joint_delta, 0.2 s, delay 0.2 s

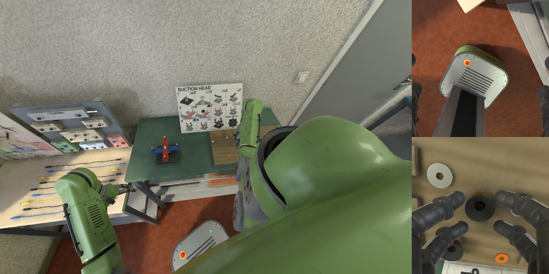R joints 46 -3 57 55 125 141 6, 390 -522 57, 0 0 -100, 29 96 0, 29, tips 19 -23 147, 18 22 147, -18 22 147, -18 -22 147. L joints -1 -34 81 62 125 142 -116, 435 190 70, 0 0 -100, 48 -88 0, 126, tips 18 74 147, 18 -74 147, -18 -74 147, -18 74 147. Torso joints 742. Base. Head -35 52. Camera 94 -45 733, 51 -35 -79, -57 -82 0

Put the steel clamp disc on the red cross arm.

R500503480508515480515501t500500500i500500501m500500500r500500500 B500500500
